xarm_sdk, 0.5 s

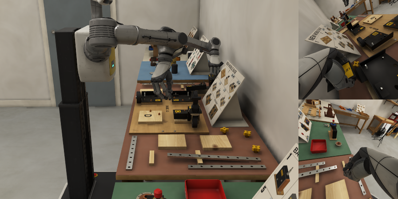R 430 -478 1073, 28 -4 -96, -63 -77 -14, 0, tips 18 45 134, 26 55 136, 6 56 134, -11 55 131. L 740 301 942, -4 0 -100, 0 100 0, 39, tips 14 -21 134, 24 -80 135, 6 -71 135, -11 -77 131. Base. Camera 393 -1780 1508, -3 94 -33, 100 3 -2
right.set_servo_cartesian([429.7, -477.9, 1073.3, -171.4, -13.9, -41.3])
right.set_gripper_position(0)
right.move_thumb(17.7, 45.1, 133.6)
right.move_index(25.6, 55.4, 135.9)
right.move_middle(6.2, 56.5, 134.4)
right.move_ring(-11.1, 55.0, 131.0)
left.set_servo_cartesian([740.5, 301.0, 942.4, -179.8, -2.1, 179.8])
left.set_gripper_position(316)
left.move_thumb(13.8, -21.1, 133.8)
left.move_index(24.3, -80.3, 134.8)
left.move_middle(6.0, -71.4, 135.4)
left.move_ring(-11.3, -77.0, 130.6)
base.move(0.0, 0.0, 0.0)

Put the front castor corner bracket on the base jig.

right.set_servo_cartesian([429.0, -478.3, 1073.2, -171.4, -13.9, -41.3])
right.move_thumb(17.8, 46.1, 132.5)
right.move_index(25.0, 53.1, 134.7)
right.move_ring(-11.1, 54.5, 131.0)
left.set_servo_cartesian([738.1, 300.1, 948.1, -180.1, -2.6, 179.9])
left.set_gripper_position(192)
left.move_thumb(12.8, -50.1, 125.8)
left.move_index(24.0, -68.0, 132.8)
left.move_middle(5.5, -58.6, 131.2)
left.move_ring(-11.3, -75.3, 130.2)
base.move(0.0, -0.1, 0.0)
